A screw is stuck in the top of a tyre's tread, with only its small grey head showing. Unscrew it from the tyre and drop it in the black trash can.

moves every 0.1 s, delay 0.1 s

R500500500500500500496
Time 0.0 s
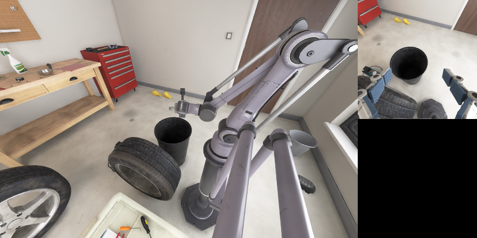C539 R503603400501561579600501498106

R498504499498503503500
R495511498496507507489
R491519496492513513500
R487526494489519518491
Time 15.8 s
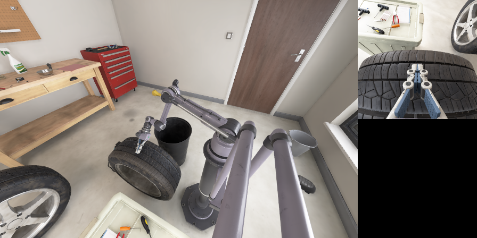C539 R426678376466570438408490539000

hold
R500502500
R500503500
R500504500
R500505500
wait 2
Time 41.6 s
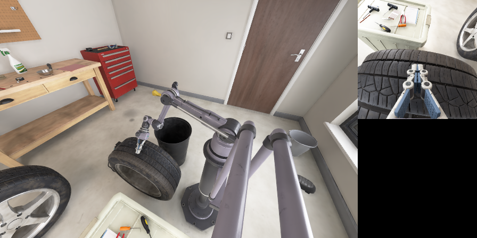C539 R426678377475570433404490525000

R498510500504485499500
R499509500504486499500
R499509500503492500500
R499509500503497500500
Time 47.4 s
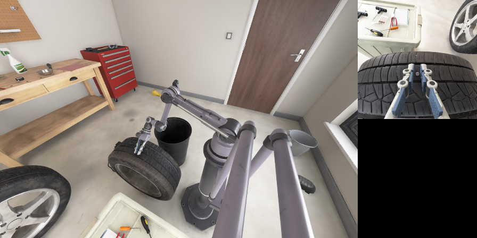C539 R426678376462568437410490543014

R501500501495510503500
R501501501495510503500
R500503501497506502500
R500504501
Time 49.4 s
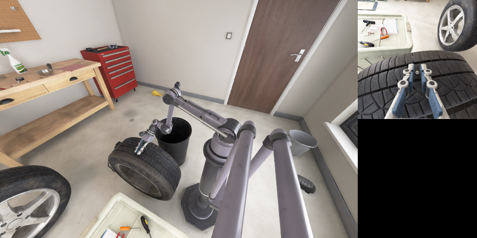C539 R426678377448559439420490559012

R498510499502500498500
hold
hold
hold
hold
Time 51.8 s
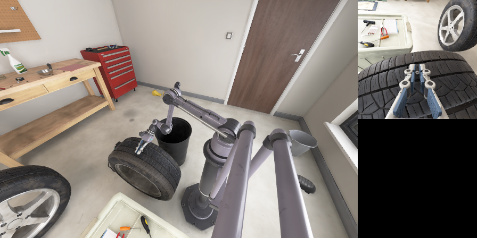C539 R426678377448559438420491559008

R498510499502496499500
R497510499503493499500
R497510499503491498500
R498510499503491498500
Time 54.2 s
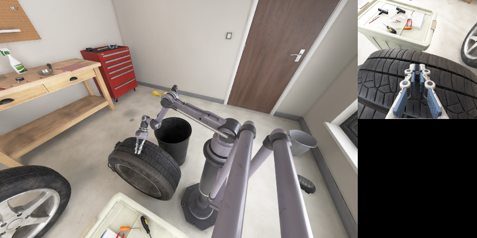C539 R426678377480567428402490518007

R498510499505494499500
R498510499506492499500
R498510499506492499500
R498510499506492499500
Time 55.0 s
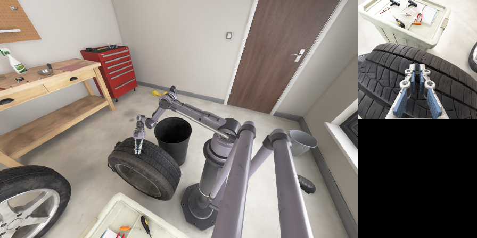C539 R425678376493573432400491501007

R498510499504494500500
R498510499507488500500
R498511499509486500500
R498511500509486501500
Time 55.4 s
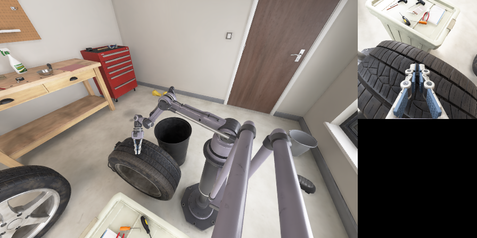C539 R425678375502576435401492487000

R499509503509486501500
R499509503509487501500
R499509504506492501500
hold
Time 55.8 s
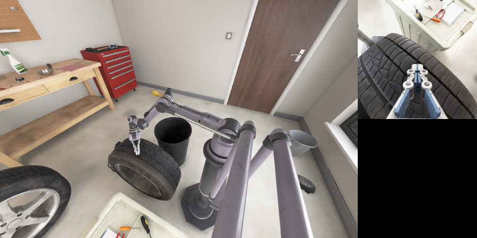C539 R425678375514581443406493466000

hold
R500505503
R500501502503501501508
R500498502501504501500
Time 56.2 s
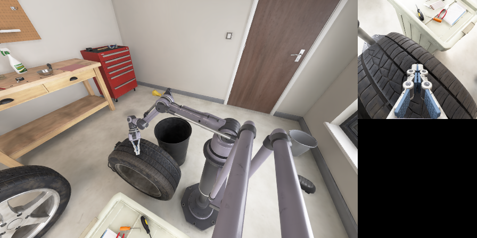C539 R425678375514581444406493466000

R501496503499508500500
R501496502496512499500
R500498502494515500500
R499499502494517500500
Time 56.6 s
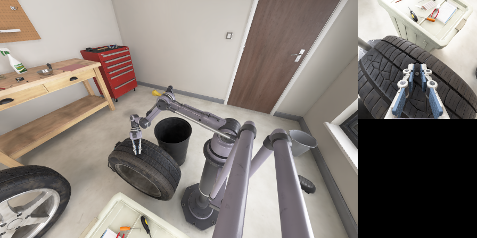C539 R426677375506579439402492480014

R500500501493517500500
R500500501493516501500
R500500502493516501500
R501500501492516501500
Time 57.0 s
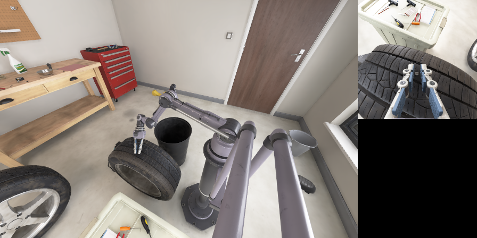C539 R425677376489572432401490506014

R501500501493516502500
R501500501494516502500
R501501501494517502500
R500501500496517502500
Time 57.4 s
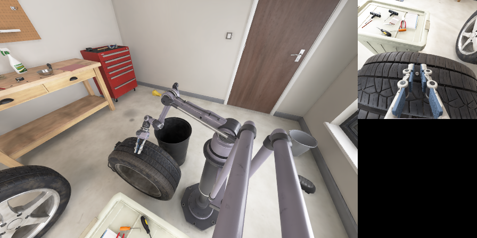C539 R426677377470565430406490532014

R500500500498516501500
R501500500498516501500
R501501500498515501500
R501500500499509500500
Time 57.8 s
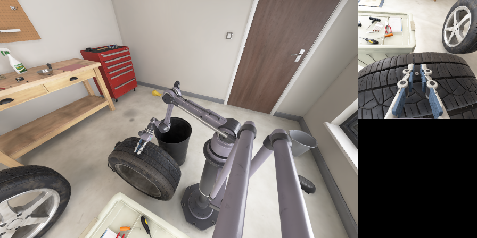C539 R426677376452561437417490555014

R500500500
hold
hold
R500502500
R500503500
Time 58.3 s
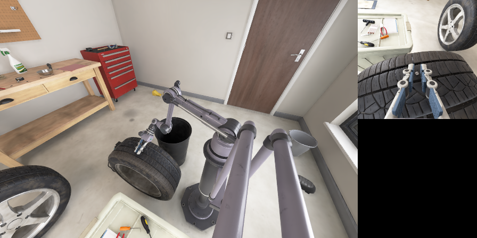C539 R426677377449561439420491559014

R500503500
R500503499
R499504500
R499505500
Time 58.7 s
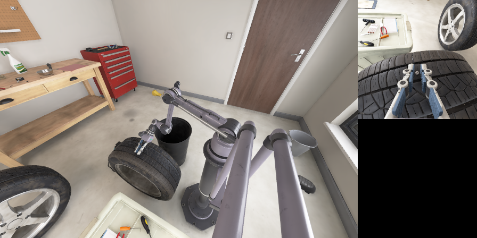C539 R426678377449561439420491559014

R499507500
R499509500
hold
R499510499502500499493
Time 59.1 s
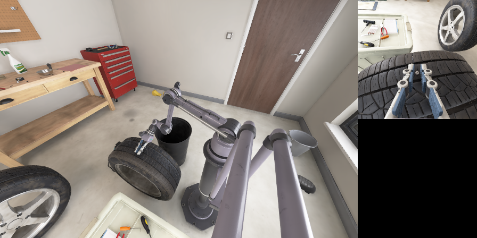C539 R426678377448559438420491559014

R498510499502500499493
R498510499502500499493
R498510500502501499489
hold
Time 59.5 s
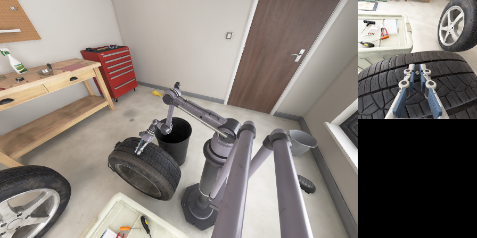C539 R426678377448559438420490559010

R498510500502500498500
hold
hold
hold
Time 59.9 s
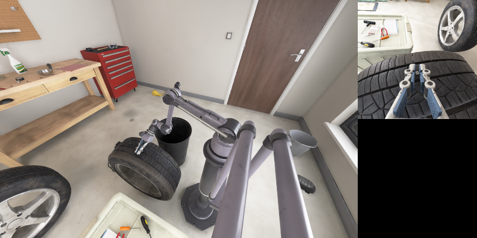C539 R426678377448559438420491559008

hold
R498510500503497499500
R498510500503493498500
R498510500503491498500
R498510500503491498500
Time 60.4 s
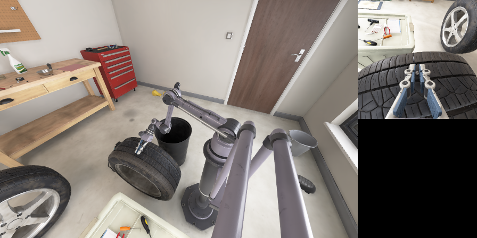C539 R426678377453560435416490553008

R498510500503491498500
R498510500504491498500
R498510500504491498500
R498510500504491499500
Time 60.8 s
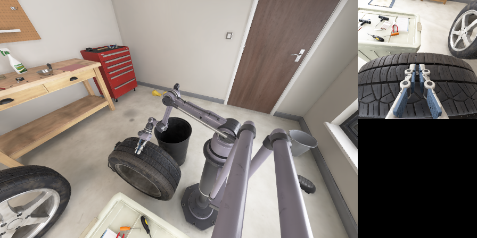C539 R426678377461561431410490542007

hold
hold
R498510500504496498500
R498510500505492498500
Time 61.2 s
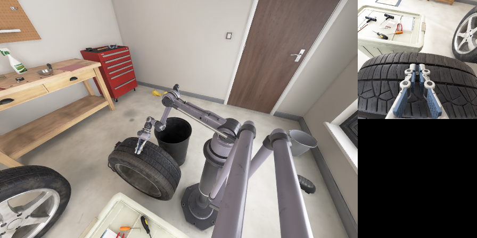C539 R426678376467562429407490535007

R498510500506491498500
R499510503506492498500
R499509504507492498500
R499509504507492499500
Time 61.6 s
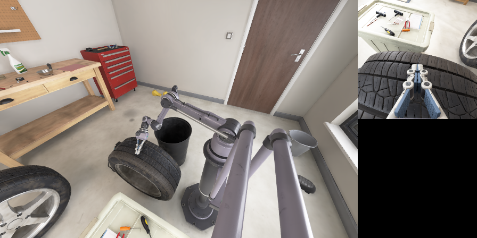C539 R425678375478565427403490521000

R500510504507492499500
R500510503507492499500
R500510503508492499500
R500510503508493499500
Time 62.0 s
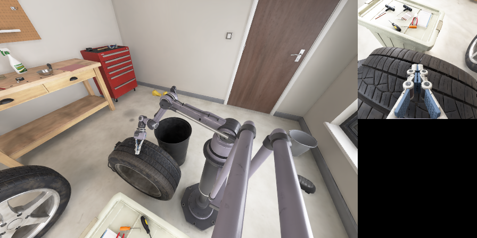C539 R425678375489570429401490506000

R500510504506496499500
hold
hold
R500506503
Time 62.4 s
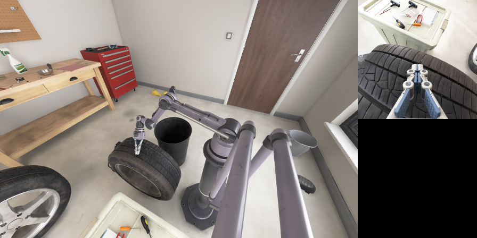C539 R425678375493572431400490500000

R501502502503502499510
R501498503500507500508
R502496505496513500500
R501497503494516501500
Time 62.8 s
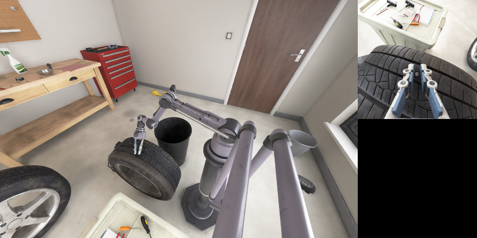C539 R425678376488572431401490507014

R501499502493516502500
R501499501493515502500
R501500501495516502500
R501500500497516501500
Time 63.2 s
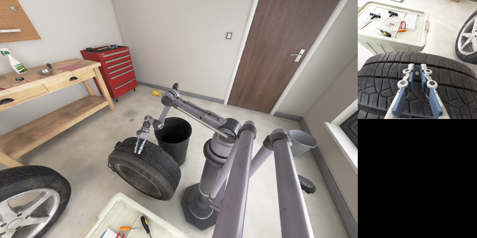C539 R426677377469564430406490532014

R501500500498516501500
R500501500498516501500
R500501500498515501500
R501500500499509500500
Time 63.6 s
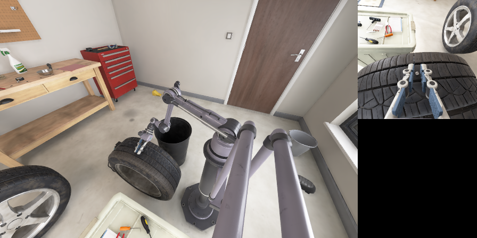C539 R426678377452561437417490554014

hold
hold
hold
R499502500
R499503500
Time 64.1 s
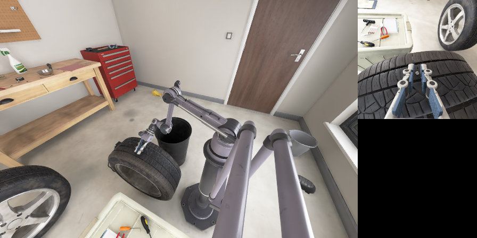C539 R426678377449561439420491559014

R500503500
R500503500
R500503500
R500505500
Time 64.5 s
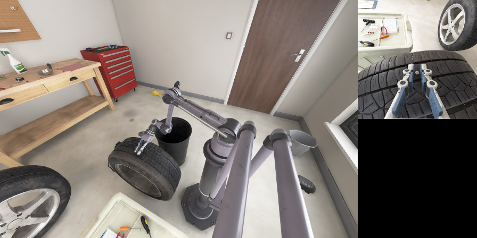C539 R426678377449561439420491559014

R499507500
R499509500
hold
R499510499502500499493
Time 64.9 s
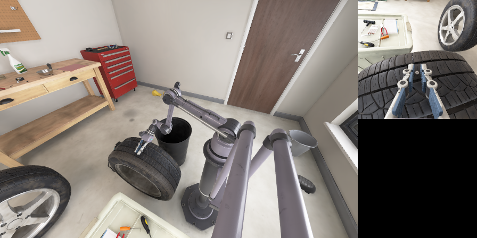C539 R426678377448559438420491559014

R499510499502500499493
R499510499502500499493
R498510500502500499495
hold
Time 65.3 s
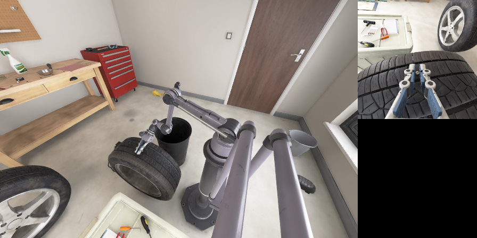C539 R426678377448559438420490559008

hold
R498510500503497498500
R498510500503493498500
R498510500503491498500
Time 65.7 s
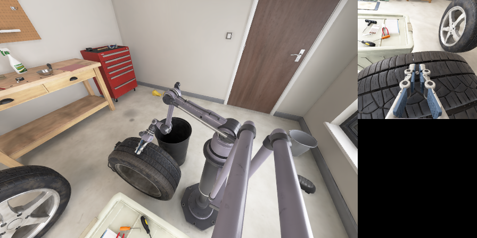C539 R426678377449559437418490557008

R498510500503491498500
R498510500503491498500
R498510500503491498500
hold
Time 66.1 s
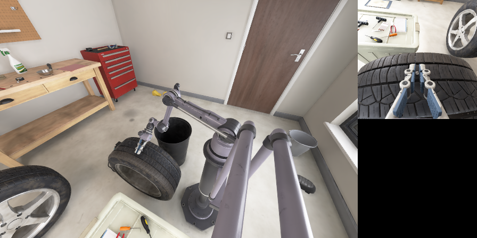C539 R426678377460560431411490544008

R498510500503499499500
hold
hold
R498510501503496499500
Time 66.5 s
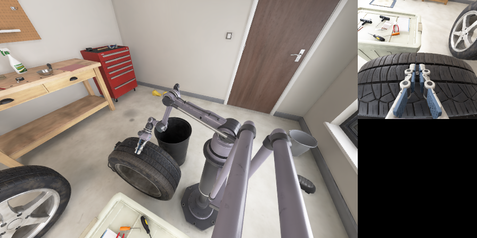C539 R426678377462561430409490541007

R498510501504493498500
R498510501505492498500
R498510501506491498500
R498510501506491498500
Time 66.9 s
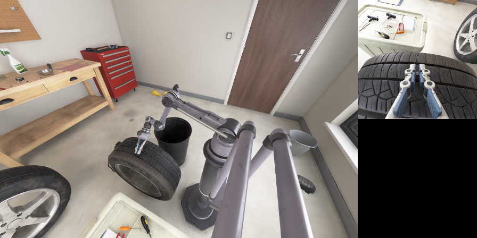C539 R426678377470563428405490531007

R498510501506492499500
R499510501505495499500
hold
R500509505503501499494
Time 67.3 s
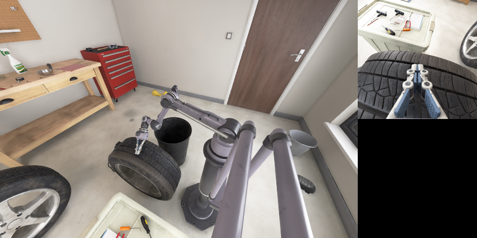C539 R425678375479565427403490520000

hold
hold
hold
R500505504
R500502502503502499510
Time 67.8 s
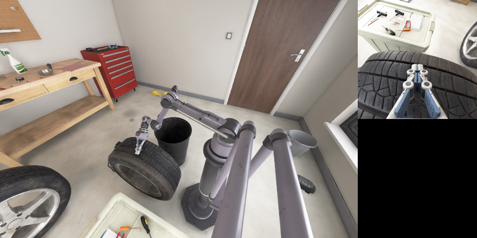C539 R425678375479565427403490520000

R501498503501507500508
R501496505498512501500
R501496503497513501500
R501498501497513501500
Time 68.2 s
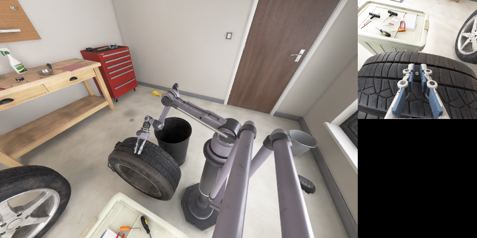C539 R426677377470564430406490532014

R501500500498514501500
R501500500498514501500
R501501500499513501500
R500501500499512500500
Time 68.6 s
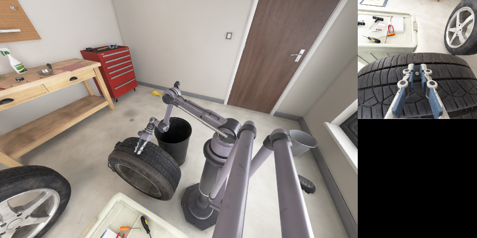C539 R426677377455561435414490551014

R500500500499508500500
hold
hold
hold
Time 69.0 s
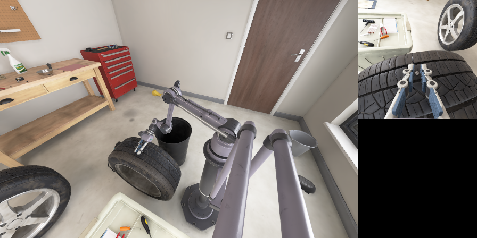C539 R426677377448561440420491559014

R500502500
R500503500
R500503500
R500502500
R500503500
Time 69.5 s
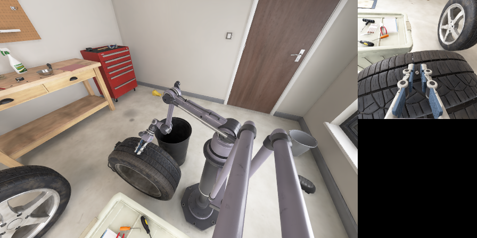C539 R426678377448561440420491559014

R499505500
R499507500
R499509500
hold
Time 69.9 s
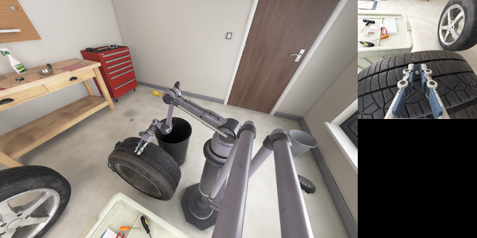C539 R426678377448560439420491559014

R499510500502500499493
R499510500502500499493
R499510500502500499493
R498510500502500498495
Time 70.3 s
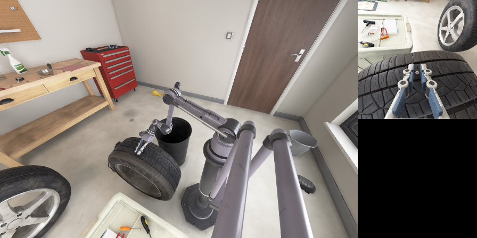C539 R426678377448559438420490559009

R498510500502500498495
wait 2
R499510501
hold
R499510502503497498500
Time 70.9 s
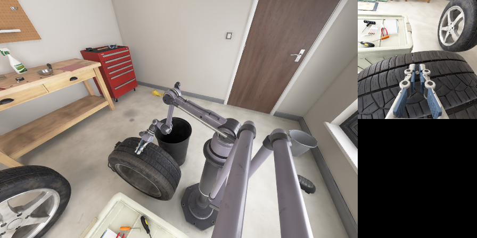C539 R426678377448559438419491558008

R499510502503493498500
R499510502503491498500
R499510502504492498500
R499510502504495498500
